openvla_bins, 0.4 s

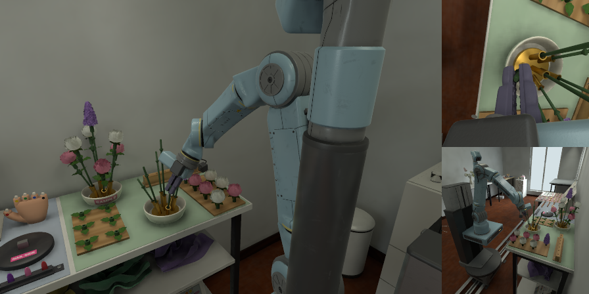R -147 124 798, -50 85 18, -79 -53 31, 5. Base. Camera 534, 0 -94 -35

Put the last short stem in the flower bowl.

126 137 138 128 128 128 0 128 128 128
